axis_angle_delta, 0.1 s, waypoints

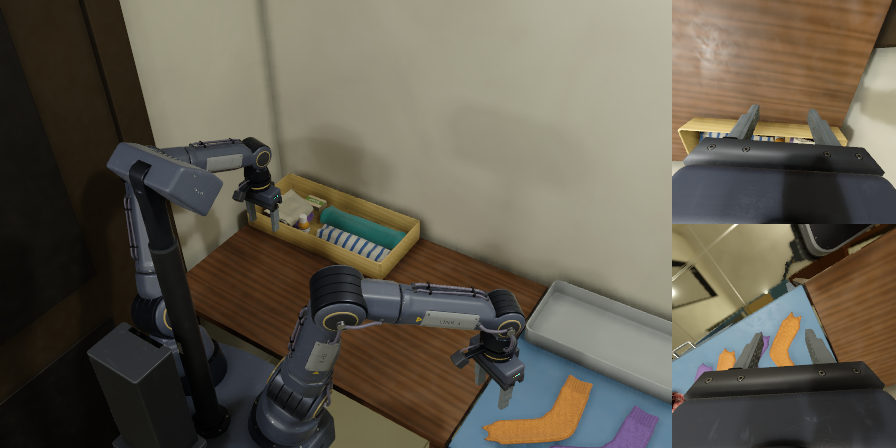R 264 -535 222, 0 0 -100, 42 91 0, 60. L 475 237 195, 0 0 -100, 0 100 0, 70. Base. Camera -607 -828 1376, 62 47 -63, 57 -82 -5

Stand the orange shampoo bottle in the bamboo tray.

right position: 0.0 -0.1 0.0; rotation: -0.42 -0.07 0.90 0.2
left position: -4.3 -0.1 0.5; rotation: -0.23 0.97 -0.10 0.2
base: 0.0 0.0 0.0
